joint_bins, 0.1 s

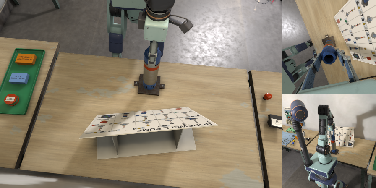R joints 9 13 27 119 -8 51 -66, 409 102 249, -1 0 -100, 100 -4 -1, 59. Torso joints 367. Base. Camera 799 93 784, -40 -3 -92, -10 99 1

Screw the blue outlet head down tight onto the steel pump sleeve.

123 128 122 127 131 129 167 101 128 128 128 128
